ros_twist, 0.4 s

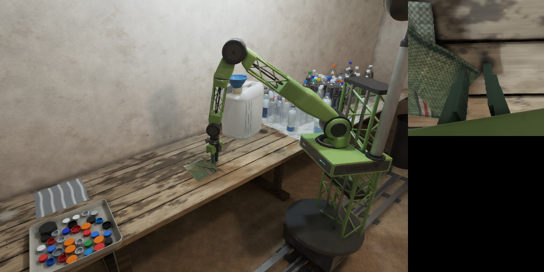R 712 -184 699, 0 1 -100, -74 -68 -1, 23. Base. Camera 910 1210 1569, -9 -90 -43, -99 11 -4

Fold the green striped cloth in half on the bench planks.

twist: {linear: {x: 0.000, y: 0.000, z: -0.005}, angular: {x: 0.00, y: 0.00, z: 0.00}}
gripper: {position: 0.000}
cmd_vel: {linear: {x: 0.000, y: 0.000}, angular: {z: 0.000}}
